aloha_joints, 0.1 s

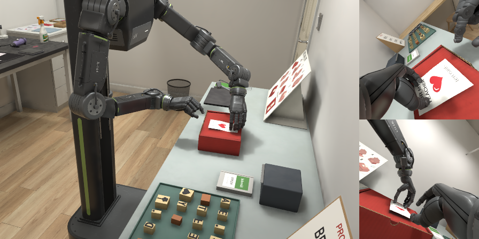R joints -6 24 -61 107 -85 -67 106, 384 -51 910, 78 6 -62, 62 -18 77, 12, tips 13 22 104, 13 56 106, 5 37 62, -9 34 55, -18 33 50. L joints 54 17 -77 70 -101 48 141, 517 -35 877, 0 -1 -100, -17 99 -1, 36, tips 13 -15 104, 18 -64 105, 3 -63 105, -10 -64 102, -23 -65 92. Torso joints 835. Base. Camera 584 -1164 1430, -22 87 -44, 96 26 5
[0.935, 0.290, -1.335, 1.214, -1.758, 0.841, 2.465, 0.44, 0.013, -0.015, 0.104, 0.018, -0.064, 0.105, 0.003, -0.063, 0.105, -0.010, -0.064, 0.102, -0.023, -0.065, 0.092, -0.103, 0.413, -1.072, 1.875, -1.479, -1.169, 1.854, 0.15, 0.013, 0.022, 0.104, 0.013, 0.056, 0.106, 0.005, 0.037, 0.062, -0.009, 0.034, 0.055, -0.018, 0.033, 0.050, 0.835, 0.000, 0.000, 0.000]

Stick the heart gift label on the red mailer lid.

[0.931, 0.282, -1.337, 1.197, -1.754, 0.842, 2.453, 0.46, 0.013, -0.016, 0.105, 0.018, -0.064, 0.105, 0.003, -0.068, 0.106, -0.010, -0.065, 0.102, -0.023, -0.065, 0.092, -0.193, 0.563, -1.037, 2.054, -1.477, -1.180, 1.846, 0.13, 0.013, 0.023, 0.104, 0.013, 0.056, 0.106, 0.005, 0.037, 0.061, -0.009, 0.034, 0.055, -0.018, 0.033, 0.049, 0.834, 0.000, 0.000, 0.000]
